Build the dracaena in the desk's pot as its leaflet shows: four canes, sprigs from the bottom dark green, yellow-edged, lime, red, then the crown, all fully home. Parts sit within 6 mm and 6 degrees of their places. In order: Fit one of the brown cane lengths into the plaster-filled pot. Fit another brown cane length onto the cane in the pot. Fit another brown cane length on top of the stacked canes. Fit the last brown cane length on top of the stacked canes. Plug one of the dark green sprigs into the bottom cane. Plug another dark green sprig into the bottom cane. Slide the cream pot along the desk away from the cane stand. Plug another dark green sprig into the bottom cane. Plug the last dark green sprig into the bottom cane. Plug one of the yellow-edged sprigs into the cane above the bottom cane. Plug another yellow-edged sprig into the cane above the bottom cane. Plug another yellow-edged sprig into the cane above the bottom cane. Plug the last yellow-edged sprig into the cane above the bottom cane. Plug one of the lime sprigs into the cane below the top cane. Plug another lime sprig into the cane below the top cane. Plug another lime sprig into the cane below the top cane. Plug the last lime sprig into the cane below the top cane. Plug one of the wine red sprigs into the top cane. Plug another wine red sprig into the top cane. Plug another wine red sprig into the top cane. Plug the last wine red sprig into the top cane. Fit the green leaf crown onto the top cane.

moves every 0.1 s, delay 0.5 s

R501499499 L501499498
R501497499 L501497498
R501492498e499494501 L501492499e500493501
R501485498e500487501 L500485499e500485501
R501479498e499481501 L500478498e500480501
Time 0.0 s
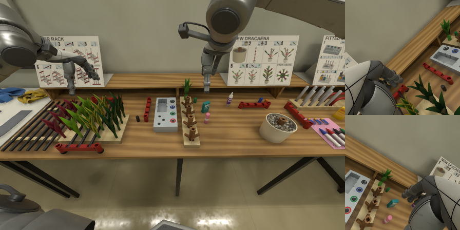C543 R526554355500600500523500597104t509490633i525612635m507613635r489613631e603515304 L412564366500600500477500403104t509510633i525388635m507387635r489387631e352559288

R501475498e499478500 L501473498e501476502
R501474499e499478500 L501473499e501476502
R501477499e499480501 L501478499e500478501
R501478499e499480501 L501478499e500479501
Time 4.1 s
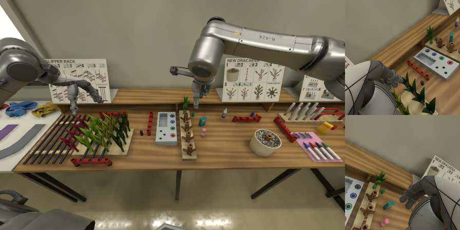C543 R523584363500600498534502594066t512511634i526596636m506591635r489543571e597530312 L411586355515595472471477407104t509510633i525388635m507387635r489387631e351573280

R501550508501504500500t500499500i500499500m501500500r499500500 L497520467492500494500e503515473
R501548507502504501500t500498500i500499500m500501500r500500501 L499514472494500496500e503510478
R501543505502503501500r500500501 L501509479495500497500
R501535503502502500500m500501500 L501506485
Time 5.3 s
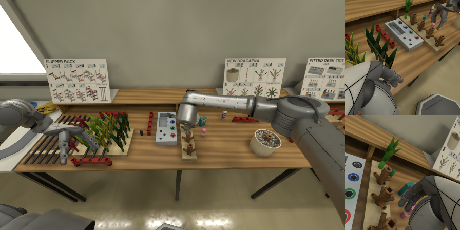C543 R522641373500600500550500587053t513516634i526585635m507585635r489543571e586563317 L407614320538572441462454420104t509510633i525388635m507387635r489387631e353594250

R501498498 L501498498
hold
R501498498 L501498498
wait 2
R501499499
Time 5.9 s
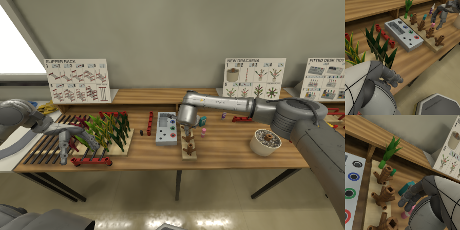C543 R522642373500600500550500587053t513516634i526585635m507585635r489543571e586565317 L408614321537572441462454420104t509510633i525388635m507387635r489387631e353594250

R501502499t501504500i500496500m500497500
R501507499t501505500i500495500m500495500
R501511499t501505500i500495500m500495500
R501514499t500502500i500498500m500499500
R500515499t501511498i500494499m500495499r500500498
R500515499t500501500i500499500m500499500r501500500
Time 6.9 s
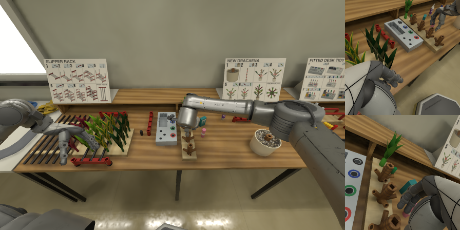C543 R522646373500600500550500587043t514521634i525580635m507580635r489543571e585567317 L408614320537572441462454420104t509510633i525388635m507387635r489387631e353594250

R501499499
hold
hold
Rt501504500i500496500m500497500
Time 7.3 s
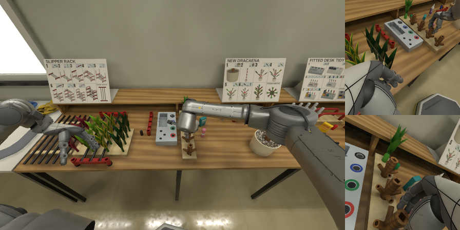C543 R522652373500600500550500587036t515526634i526577635m507578635r489543571e584571316 L408614320537572441462454420104t509510633i525388635m507387635r489387631e353594250

Rt501505500i500495500m500495500
Rt501505500i500495500
Rt501504500i500495500m500495500
Rt501504500i500495500m500495500
Ri500495500m500495500
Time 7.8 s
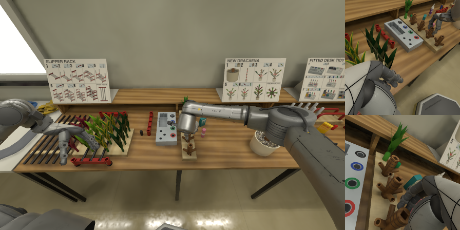C543 R522653373500600500550500587040t514523634i526579636m507579635r489543571e584571316 L408614320537572441462454420104t509510633i525388635m507387635r489387631e353594250

Rt501504500i500494500m500495500
Rt500499500i500499500m500495500
Rm500495500
Rt500502500i500496499m500499500
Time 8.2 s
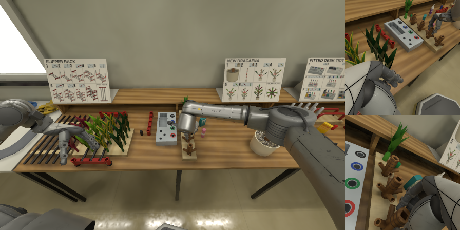C543 R522653373500600500550500587029t515528634i526573636m507574635r489543571e584571316 L408614320537572441462454420104t509510633i525388635m507387635r489387631e353594250

Rt501510498i499494499m500499499r500500499
Rt501514497i499493498m500498498r500500497
R500497499t501512497m500497498
R500492499t501511497i499492498m500496498r500500497
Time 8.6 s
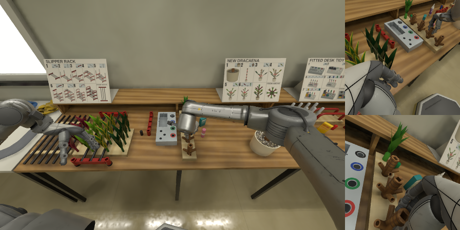C543 R522653373500600500550500587023t515530634i526569636m507568635r489543571e584571316 L408614320537572441462454420104t509510633i525388635m507387635r489387631e353594250

R501487499t501511497r500500497
R501485498t501511497r500500497
R501485498t501512498i498491498r500500497
R501484499t501512497r500501497
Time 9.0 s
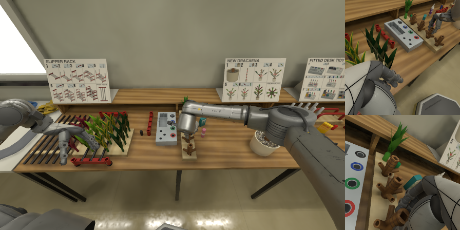C543 R522653373500600500550500587021t515531634i526569636m507567635r489543570e584571316 L408614320537572441462454420104t509510633i525388635m507387635r489387631e353594250

R504482500t501512497i498491497m499496499r500501497
R507478500500500501500t501513497r500501497
R515472500t501513497r500501498
R525467501499499501500t501513496r500501498
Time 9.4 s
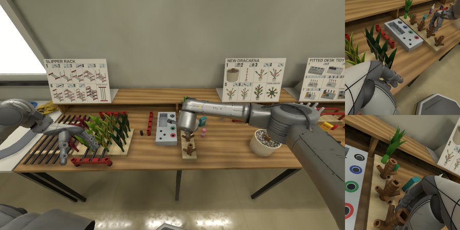C543 R522649373500600500550500587020t515531634i526569636m507566635r489544566e585569316 L408614320537572441462454420104t509510633i525388635m507387635r489387631e353594250

R534466501t501514496i499490497r500501499e530480490
R540468502499500501500t501515496m500495498r500501499e534483486
R545471502499500501500t501515496i498489497
R548475502t501515496
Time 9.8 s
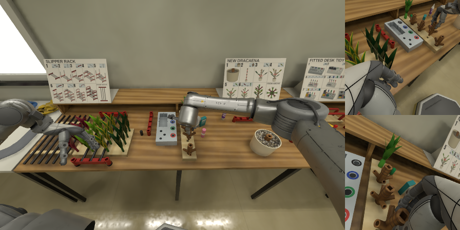C543 R523642373500600500550500587020t515531634i526568636m506566635r489545562e587564317 L408614320537572441462454420104t509510633i525388635m507387635r489387631e353594250

R549478501499500500500t501515496
R550480500498500500500t501515496m500496499
R550482499t501515496
R551484498t501515496
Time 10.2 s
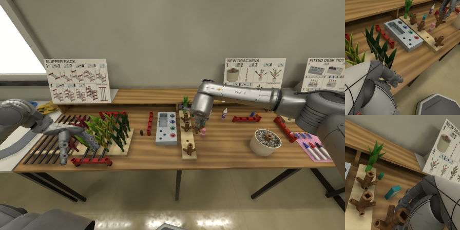C543 R536628374498600499549501587019t515531634i527568636m506565635r489546560e600555312 L408614320537572441462454420104t509510633i525388635m507387635r489387631e353594250

R552486497t501515496
R552487496t501515496
R553489495500500499500t501515496
R553491493t501515496
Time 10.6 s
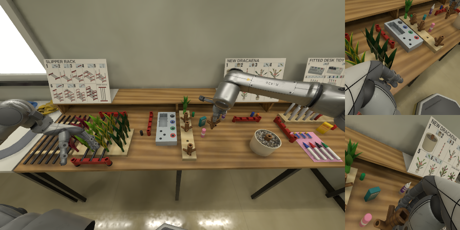C543 R557618375498600498549503587019t515531634i526569636m506565635r489546560e615548303 L407614320537572441462454420104t509510633i525388635m507387635r489387631e353594250

R553494492t501515496
R553496491t500515496
R553499490501500499500t500515496
R552502489t500515496
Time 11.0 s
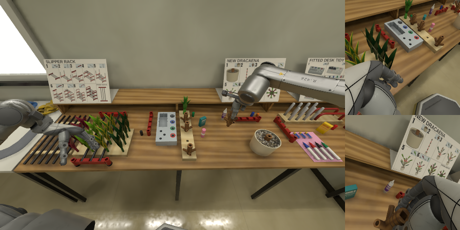C543 R579613374498600497549504587019t515531634i526569636m506565635r489546560e627543291 L407614320537572441462454420104t509510633i525388635m507387635r489387631e352594250

R551507489t500515496
R549512489501501499500t500515496
R543516489502500499500t500515496
R534518491502500500500t500515496
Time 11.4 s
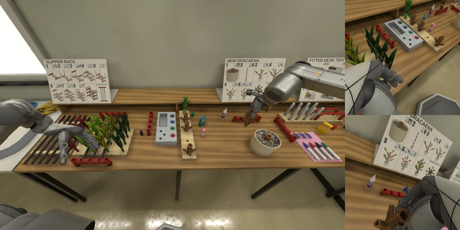C543 R601610371499600497549503587019t515531634i526569636m506565635r489546560e637541278 L407614320537572441462454420104t509510633i525388635m507387635r489387631e352594250

R524518494502500500500t500515496
R514514496t500515496m501497498
R507508497t500515496
R503503498t500515496
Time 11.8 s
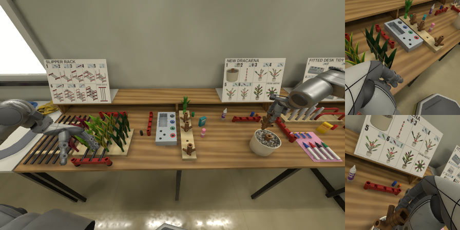C543 R623613367500600498549502587019t515531634i526569636m506565635r489546560e643542266 L407614320537572441462454420104t509510633i525388635m507387635r489387631e352594250

R500500499t500514496
Rt500514496
Rt500515496
Rt500515496
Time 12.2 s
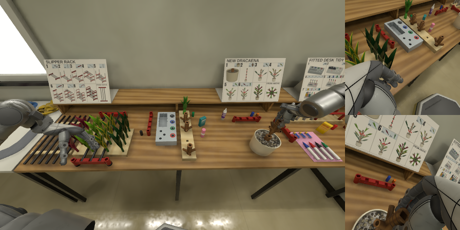C543 R634621365500600500548500588019t515531634i526569636m506565635r489546560e645545261 L407614321537572441462454420104t509510633i525388635m507387635r489387631e352594250

Rt500514496i498488496
R499499499t500514496
Rt500515496m500497499
R499499499t500515496
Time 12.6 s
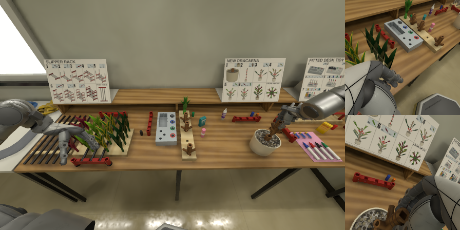C543 R635622364500600500548500587020t515531634i526569636m507566635r489546560e645545261 L407614320537572441462454420104t509510633i525388635m507387635r489387631e352594250

Rt500515496
Rt500515496
Rt500515496
R500500499500501501500t500515496
R501502499501502502500t500515496
R502503500501502502500t500515496
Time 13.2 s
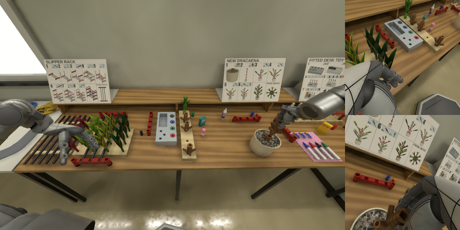C543 R635622364500600500548500587019t515531634i526568636m507566635r489546560e645545261 L407614320537572441462454420104t509510633i525388635m507387635r489387631e352594250

R502503500501502501500t500515496
R501504499t500515496
R500505498500501500500t500515496
R500507498t500515496
R500508499t500515496
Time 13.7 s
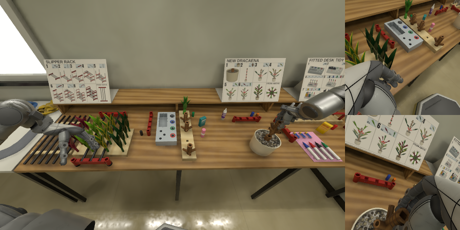C543 R635622364499600501550500587020t515531634i526568636m507566635r489546560e645546261 L407614320537572441462454420104t509510633i525388635m507387635r489387631e352594250

R500509499t500515496
R500509499t500515496
R500508499t500515496
R499507499t500515496
